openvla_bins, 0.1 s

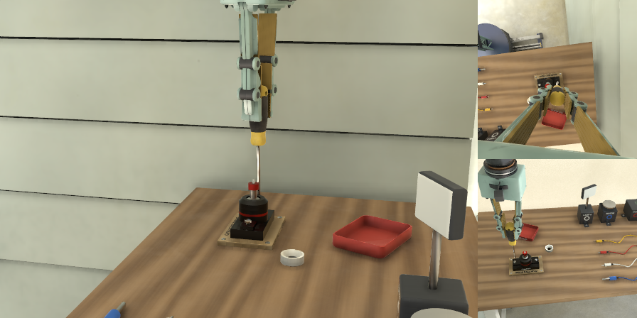R 31 -91 1041, 0 97 25, 47 -22 86, 30. Camera 1234, 0 -97 -25

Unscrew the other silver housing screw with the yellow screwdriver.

129 128 129 128 158 136 31
